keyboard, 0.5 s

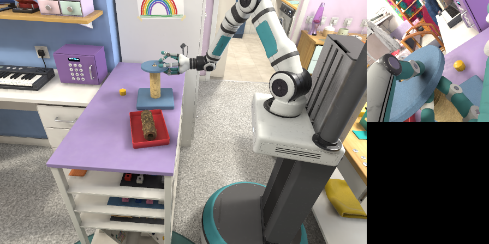R -93 506 1198, -100 8 -1, 8 100 -4, 19, tips 0 -20 146, 100 -32 140, 10 13 146, -10 13 146, -100 -32 139. Base. Camera 1505, 3 59 81, 100 -4 0

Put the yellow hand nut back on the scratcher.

> d44 r1 w27 z20 thumb 0 -8 1 index 6 -2 -4 middle 5 7 1 ring -6 9 1 little -7 -2 -5
